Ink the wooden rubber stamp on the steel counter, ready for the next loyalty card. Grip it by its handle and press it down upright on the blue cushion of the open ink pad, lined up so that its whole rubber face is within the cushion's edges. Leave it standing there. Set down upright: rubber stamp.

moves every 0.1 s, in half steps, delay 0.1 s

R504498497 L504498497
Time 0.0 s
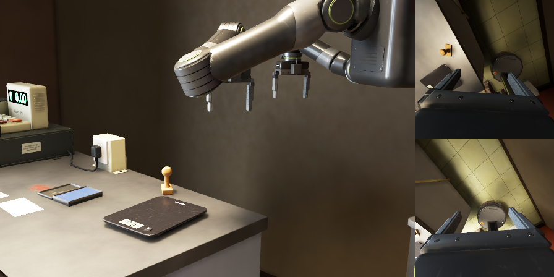C512 R575548661500600500596500528110e624518613 L515549580500600500596500528110e494517514

R504502497 L504502497
R504514497e499510504 L502514498e503520504
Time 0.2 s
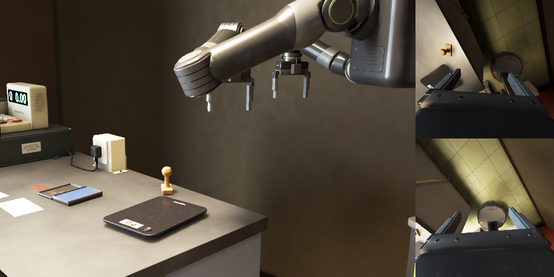C512 R575548661500600500596500528110e624518613 L515549580500600500596500528110e494517514

R504530497e499528504 L502528498e501534504
R504542497e499538504 L502540498e503546504
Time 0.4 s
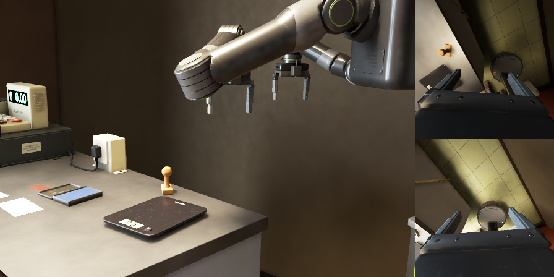C512 R575549661500600500596500528110e624519613 L515550580500600500596500528110e494519514

R504548497e500540502 L502548500e506556501
R504548497e500538502 L504548497e506556501
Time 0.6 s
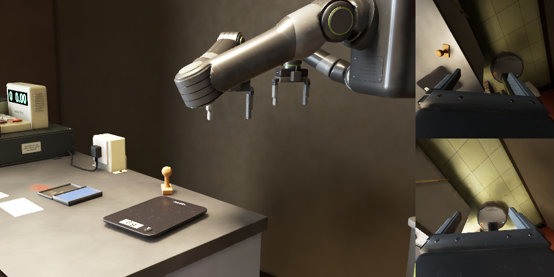C512 R575554661500600500596500528110e624524613 L515555580500600500596500528110e494523514

R504544497e500536502 L504542497e504550501
R504538497e499534504 L504538497e503544504
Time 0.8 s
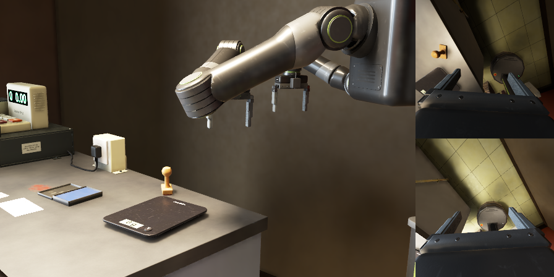C512 R575560661500600500596500528110e624529612 L515561580500600500596500528110e495529514

R504536497e499534504 L502536498e501544504
R502536498e499534504 L502536498e501542504
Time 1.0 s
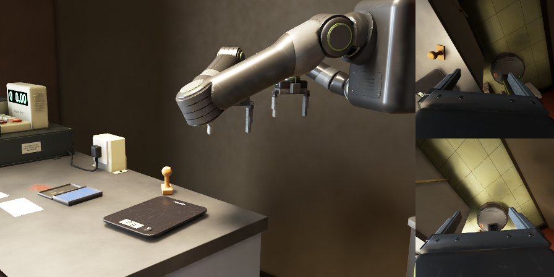C512 R575566661500600500596500528110e624534612 L515567580500600500596500528110e495534514

R502536498e499534504 L502538500e501544504
R504536497e499534504 L502536500e499542504
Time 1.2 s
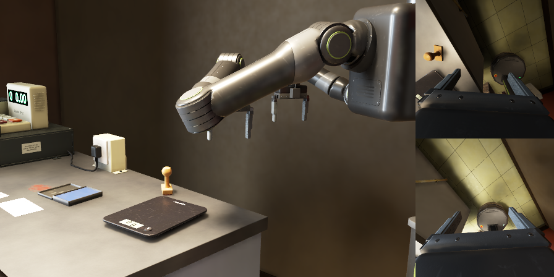C512 R575570661500600500596500528110e624538612 L515571580500600500596500528110e495538514

R504528497e499532506 L502526498e495532505
R504512499e499516506 L504512497e495518505
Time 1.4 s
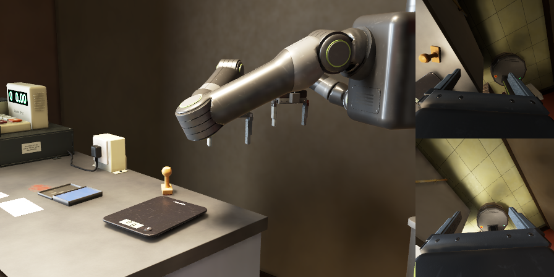C512 R575574661500600500596500528110e624543612 L515575580500600500596500528110e494543514

hold
hold
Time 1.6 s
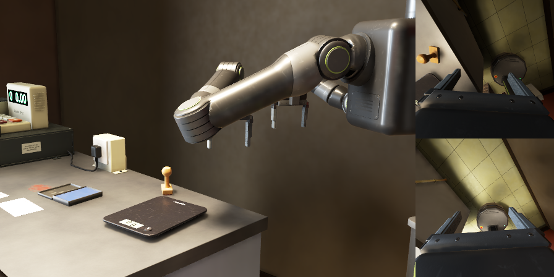C512 R574575661500600500596500528110e624546613 L515576580500600500596500528110e493545514

hold
hold
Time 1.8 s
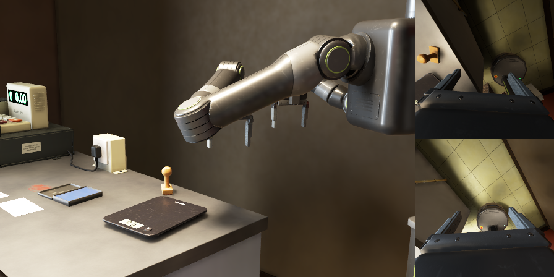C512 R575575661500600500596500528110e624546613 L515576580500600500596500528110e493544514

L494500497503492504460
L485500494503482506460
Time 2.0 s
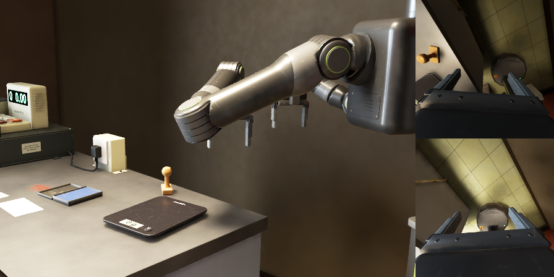C512 R575575661500600500596500528110e624546613 L515576580500600500596500529110e494545514

L477500491505476507460
L472500490505470509500
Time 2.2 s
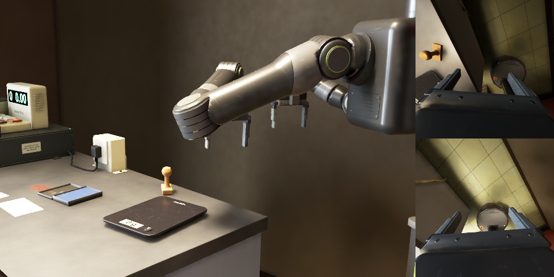C512 R575575661500600500596500528110e624546613 L512576579497600501593502537110e493542512

L470502490505468509460
L468502490507466509472
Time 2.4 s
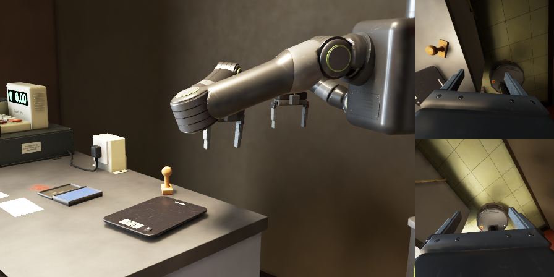C512 R575575661500600500596500528110e624546613 L509577578494600503588504548086e492538509

R504500497 L466502491508466511500
L466502491506466511500
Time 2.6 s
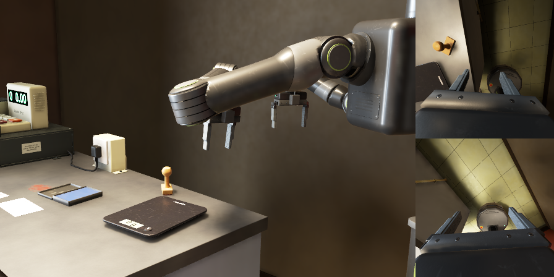C512 R575575661500600500596500528110e624546613 L505577577489599504580506559070e491533506

L468502488505466509500
L468502488508466511500
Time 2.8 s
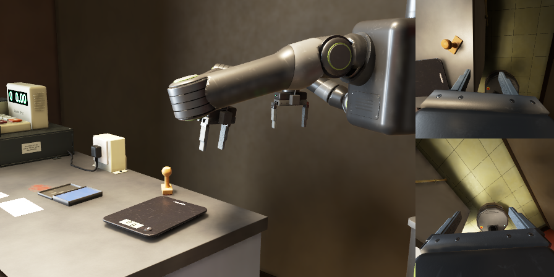C512 R575575661500600500596500528110e624546613 L501578576485599505572508569065e490530504

L468502488508466511500
R504498497 L468502488506466511500
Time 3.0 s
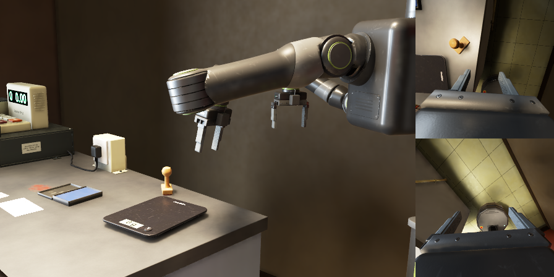C512 R575575661500600500596500528110e624546613 L498578576481598505564508576065e490526502

L468502488505466509500
L470504488505466509500
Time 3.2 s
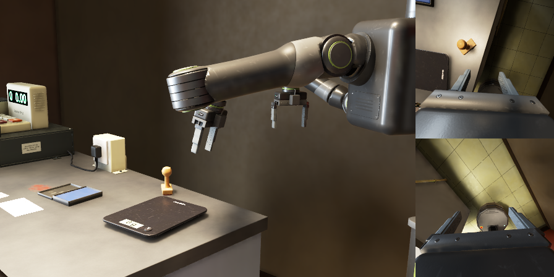C512 R575575661500600500596500528110e624546613 L493579574476597504550509586065e490525501

L468504486506466511500
L470504486508468511500
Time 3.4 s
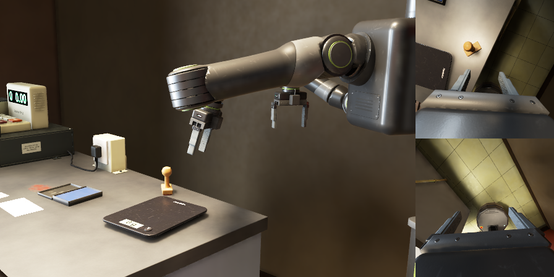C512 R575575661500600500596500528110e624546613 L490579574473596503541509591065e490524500

L470502486508466511500
L470504488506466511500
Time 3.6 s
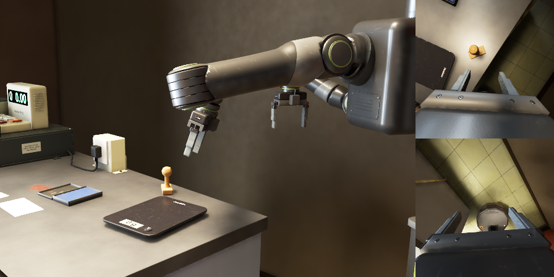C512 R575575661500600500596500528110e624546613 L486580572468595502526507596065e490523499

L468506488505466509500
L468504486505466509500
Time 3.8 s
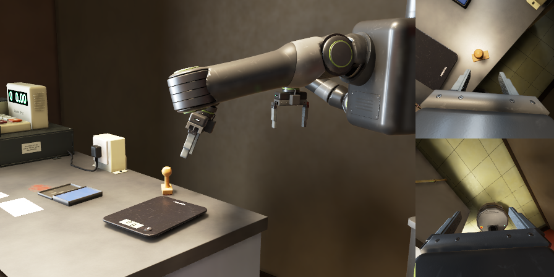C512 R575575661500600500596500528110e624546613 L482581571464593499512506599065e490525499

L472504486506468511500
L474504487506470511500
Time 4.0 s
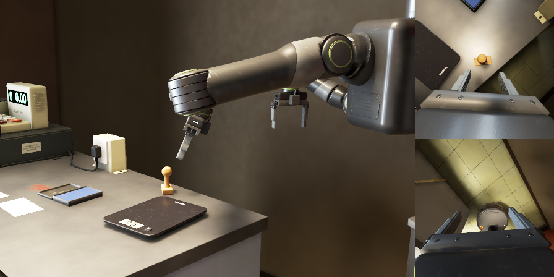C512 R575575661500600500596500528110e624546613 L478582569461592496499504600065e491526499

L479504491505476507500
L485502492503482506500
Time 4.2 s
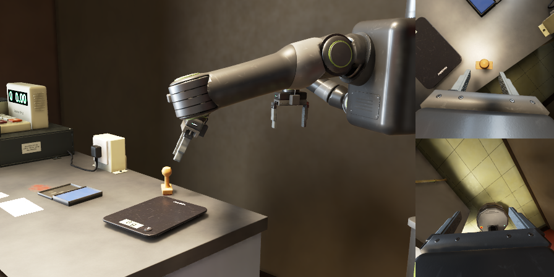C512 R575575661500600500596500528110e624546613 L475582568458591493488502599065e491529499

L493500493503488504500
L497498496
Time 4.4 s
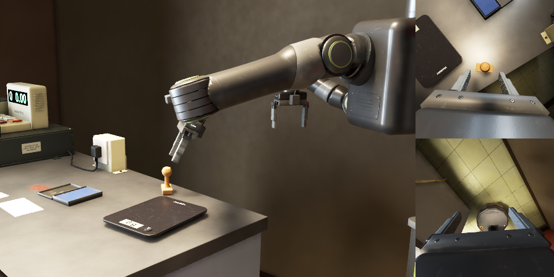C512 R575575661500600500596500528110e624546613 L474583568458590492483501599065e492530499

L499498496500498502500
L502498498
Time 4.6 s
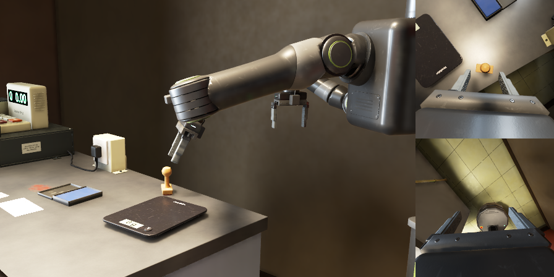C512 R575575661500600500596500528110e624546613 L473583568457590491480500598065e492530499

hold
hold
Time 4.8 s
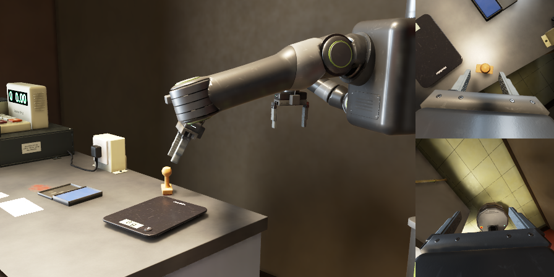C512 R575575661500600500596500528110e624546613 L473583568457590491480500598065e492531499

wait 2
L503496495
L505494495
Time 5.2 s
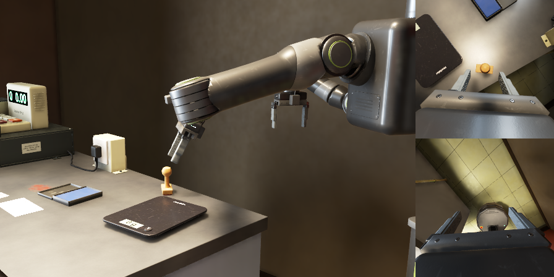C512 R575575661500600500596500528110e624546613 L473583568457590491480500598065e492531499

hold
hold
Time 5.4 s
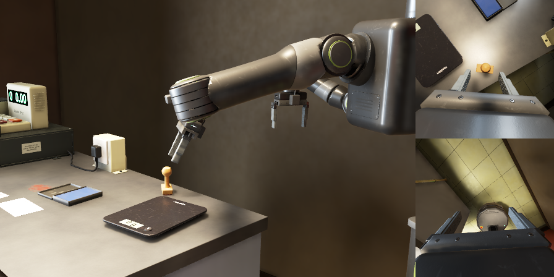C512 R575575661500600500596500528110e624546613 L474583567457590491480500598065e492530499

hold
L494518497
L483536494
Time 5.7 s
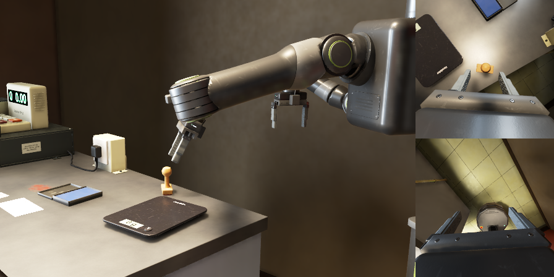C512 R575575661500600500596500528110e624546613 L474583567457590491480500598065e492530499

L479546493
L477548495
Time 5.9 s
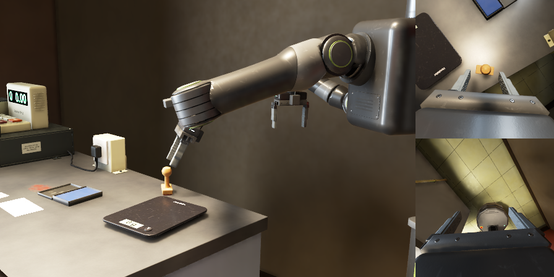C512 R575575661500600500596500528110e624546613 L472586567457590491480500598065e493534499

L481546495
L485536494
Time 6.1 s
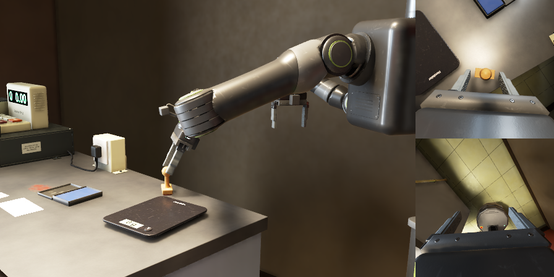C512 R575575661500600500596500528110e624546613 L469593567457590491480500598065e495539498

L489524495
L495512497
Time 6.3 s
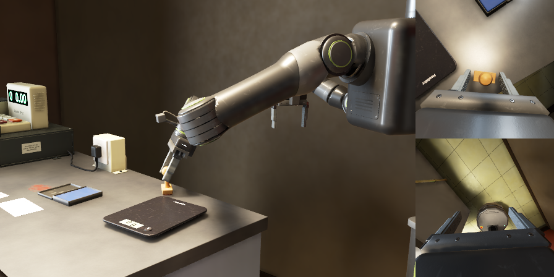C512 R575575661500600500596500528110e624546613 L467597566457590491480500598065e497543498

L500504498
hold
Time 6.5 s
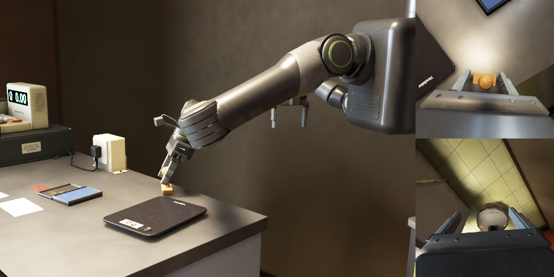C512 R575575661500600500596500528110e624546613 L466599566457590491480500598065e498545498

hold
L502496498500500500460
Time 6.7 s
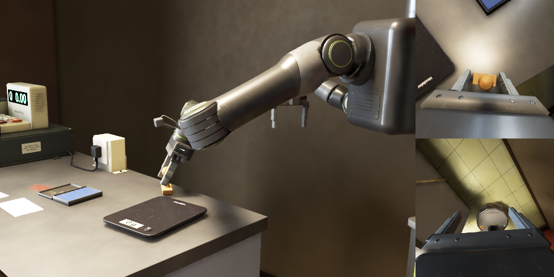C512 R575575661500600500596500528110e624546613 L466599566457590491480500598065e498545498

L502496498500500500460
L502498498500500500460
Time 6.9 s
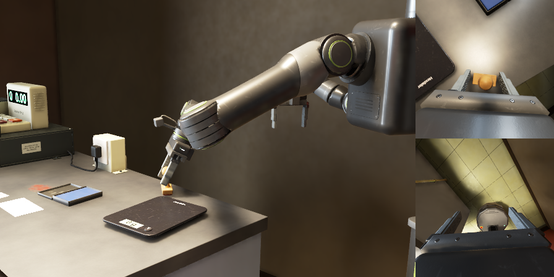C512 R575575661500600500596500528110e624546613 L466599566457590491480500598065e498545498

hold
L504498499500500500460
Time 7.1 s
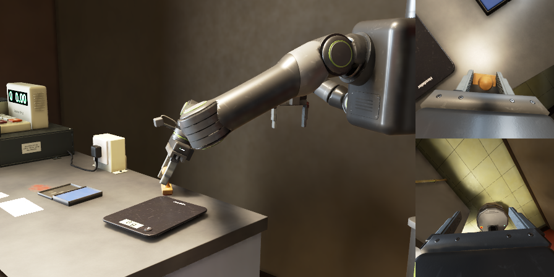C512 R575575661500600500596500528110e624546613 L465599566457590491480500598045e498545498

L504496499500500500462
hold
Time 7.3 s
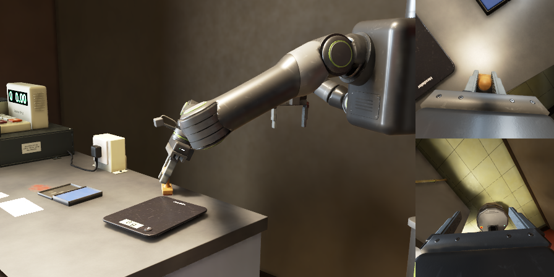C512 R575575661500600500596500528110e624546613 L466599566457590491480500598029e498545498

L502498498
L502494498
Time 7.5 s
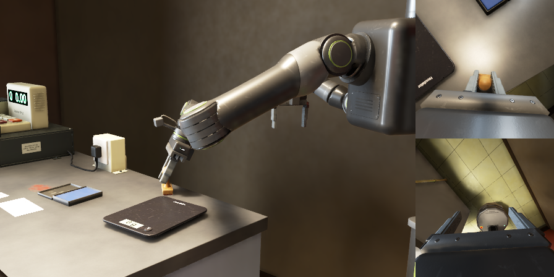C512 R575575661500600500596500528110e624546613 L466599566457590491480500598027e498545498

L502480498
L497464496500504500500
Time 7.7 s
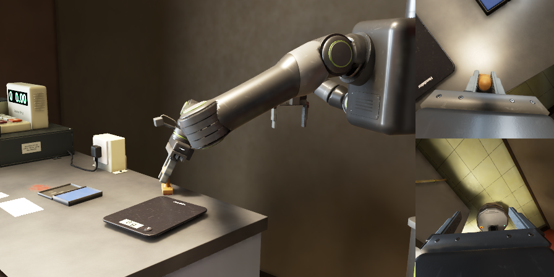C512 R575575661500600500596500528110e624546613 L466599566457590491480500598026e498545498

L475458491500514500500
L450458487502524500500
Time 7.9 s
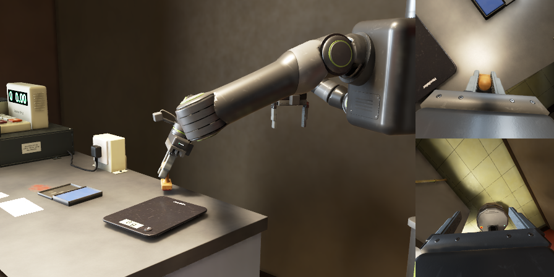C512 R575575661500600500596500528110e624546613 L464594566457590492483500599026e496540498

L429470482502532500500
L416486479500534500500
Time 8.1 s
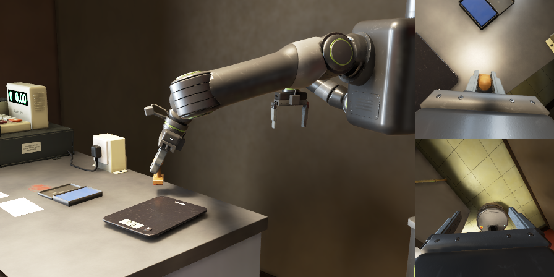C512 R575575661500600500596500528110e624546613 L457590564456590497493500600026e492528495

L410494478500534500500
L410496478500534502500
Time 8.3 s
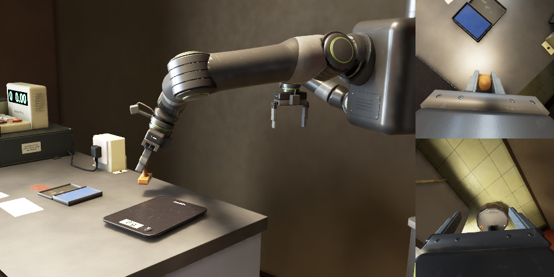C512 R575575661500600500596500528110e624546613 L450590563457590501503500600026e491517494

L410496478500534502500
L412496478502534502500
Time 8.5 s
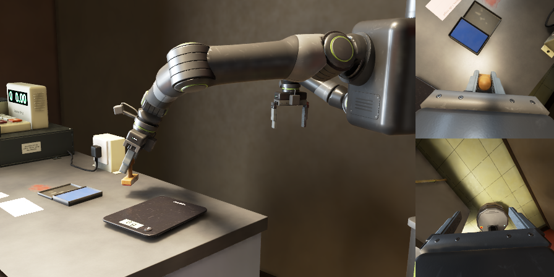C512 R575575661500600500596500528110e624546613 L437590560457590508520500598026e490513494

L414496478502534502500
L412496478500536502500
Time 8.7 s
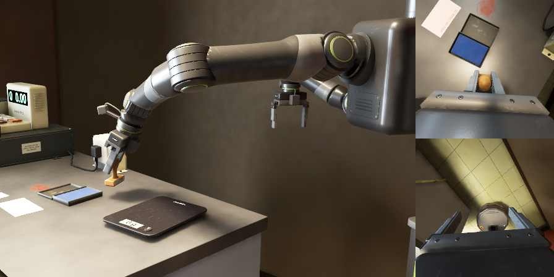C512 R575575661500600500596500528110e624546613 L429590558458590513529500596026e490513494

L418498479498534500500
L429500482498530500500
